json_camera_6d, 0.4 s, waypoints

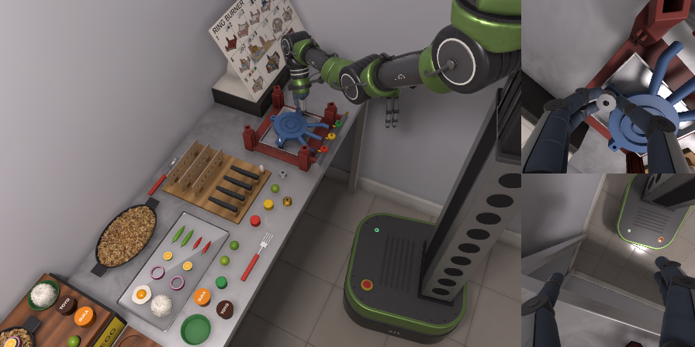R 453 -233 1549, 8 59 80, 5 80 -59, 126, tips 0 -74 145, 12 73 147, -12 73 146. L 140 -237 1500, 8 45 89, 15 87 -46, 16, tips 0 17 144, 12 -15 146, -12 -18 146. Base. Camera 2011, -9 -59 -80
{"right": {"position": [0.453, -0.233, 1.549], "rotation": [0.996, -0.084, -0.035, 0.047, 0.804, -0.593], "gripper": 0.126, "thumb": [0.000, -0.074, 0.145], "index": [0.012, 0.073, 0.147], "middle": [-0.012, 0.073, 0.146]}, "left": {"position": [0.140, -0.237, 1.500], "rotation": [0.984, -0.176, -0.003, 0.154, 0.873, -0.462], "gripper": 0.016, "thumb": [0.000, 0.017, 0.144], "index": [0.012, -0.015, 0.146], "middle": [-0.012, -0.018, 0.146]}, "base": [0.000, 0.000, 0.000]}

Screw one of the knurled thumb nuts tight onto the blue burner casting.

{"right": {"position": [0.453, -0.233, 1.549], "rotation": [0.996, -0.083, -0.035, 0.047, 0.805, -0.592], "gripper": 0.126, "thumb": [0.000, -0.074, 0.145], "index": [0.012, 0.074, 0.147], "middle": [-0.012, 0.074, 0.146]}, "left": {"position": [0.135, -0.238, 1.500], "rotation": [0.588, 0.612, -0.529, -0.778, 0.605, -0.166], "gripper": 0.002, "thumb": [0.000, -0.006, 0.134], "index": [0.012, 0.000, 0.140], "middle": [-0.012, 0.000, 0.139]}, "base": [0.000, 0.000, 0.000]}
